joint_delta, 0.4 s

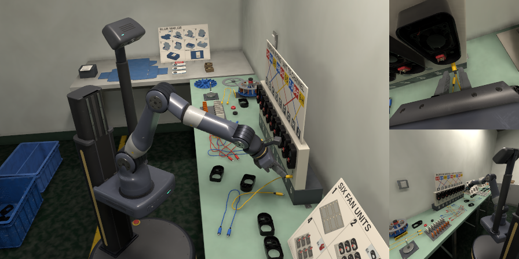R joints -10 36 68 26 40 -40, 681 177 139, 54 38 -75, 58 -81 0, 23. Torso joints 355. Base. Camera 1049 -874 956, -51 70 -49, 83 56 -6

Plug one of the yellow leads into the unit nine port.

R453473578354403738500 B500500500
